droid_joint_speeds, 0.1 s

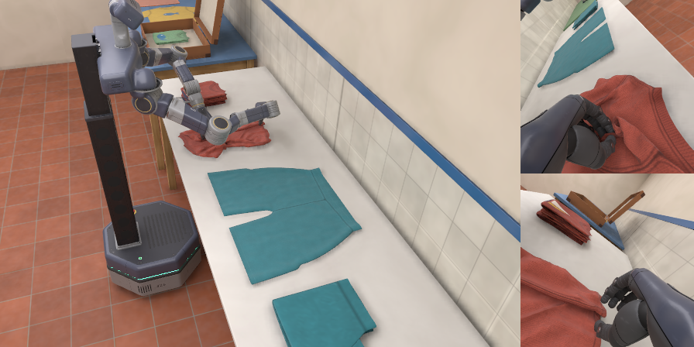R joints 26 70 -78 48 123 -64 -79, 604 -50 77, 4 34 -94, 11 93 34, 27, tips 15 26 124, 21 67 125, 4 68 125, -13 69 122, -28 70 109. L joints 36 68 -110 114 55 -44 10, 326 -29 21, 1 -3 -100, -23 97 -3, 2, tips 17 -43 120, 21 -58 123, 4 -61 123, -13 -60 122, -28 -62 109. Torso joints 541. Base. Camera -24 -1840 1226, 26 74 -62, 95 -33 1

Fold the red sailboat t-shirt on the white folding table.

[0.00, 0.00, 0.00, 0.00, 0.00, 0.00, 0.00, 0.72, 0.000, 0.000, 0.000, 0.000, 0.000, 0.000, 0.000, 0.000, 0.000, 0.000, 0.000, 0.000, 0.000, 0.000, 0.000, -0.02, 0.00, 0.02, 0.00, 0.00, -0.01, 0.01, 1.00, 0.000, 0.000, 0.000, 0.000, 0.009, -0.001, 0.000, 0.000, 0.000, 0.000, 0.000, 0.000, 0.000, 0.000, 0.000, 0.000, 0.000, 0.000, 0.00]
